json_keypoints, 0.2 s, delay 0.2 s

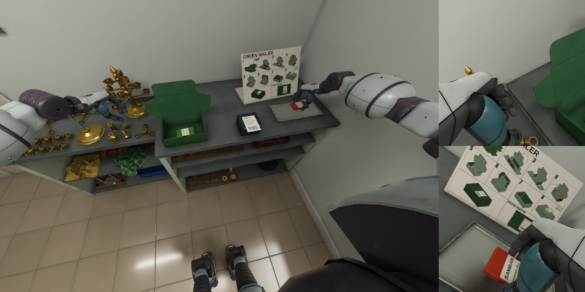R 730 -682 80, -1 0 -100, 100 -1 -1, 54, tips 21 21 153, 30 95 155, 6 95 155. L 760 314 197, 11 -29 -95, -96 22 -17, 26, tips 22 -35 153, 30 -81 155, 6 -81 155. Base. Camera 146 -18 693, 54 -13 -83, -24 -97 0
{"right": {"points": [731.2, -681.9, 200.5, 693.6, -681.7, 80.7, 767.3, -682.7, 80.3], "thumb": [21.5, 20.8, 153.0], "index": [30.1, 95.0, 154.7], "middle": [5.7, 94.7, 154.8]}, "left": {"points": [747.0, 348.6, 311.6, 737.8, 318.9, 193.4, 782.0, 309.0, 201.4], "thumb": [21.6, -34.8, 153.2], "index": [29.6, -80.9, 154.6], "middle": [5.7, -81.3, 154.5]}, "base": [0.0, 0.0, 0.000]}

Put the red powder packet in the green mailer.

{"right": {"points": [715.3, -660.5, 255.7, 685.1, -660.1, 135.9, 743.8, -660.9, 135.5], "thumb": [21.6, 27.9, 152.5], "index": [30.1, 90.7, 154.3], "middle": [5.8, 90.9, 154.2]}, "left": {"points": [746.3, 349.0, 312.6, 737.3, 319.2, 194.4, 781.4, 309.3, 202.5], "thumb": [21.7, -34.4, 153.2], "index": [30.1, -81.1, 154.7], "middle": [5.7, -81.9, 154.6]}, "base": [0.1, 0.1, 0.000]}
